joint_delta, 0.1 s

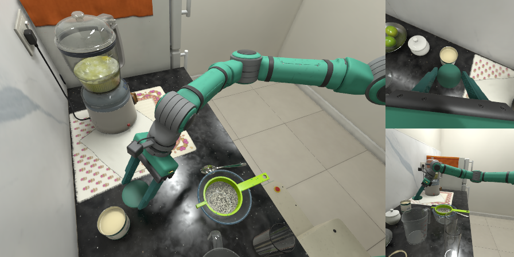R joints -47 81 -76 82 -111 73 19, 95 806 124, -16 50 -85, 95 30 0, 78. Camera -131 771 668, 54 -30 -78, -40 -91 7

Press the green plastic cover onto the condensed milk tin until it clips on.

R493501500490501498497490
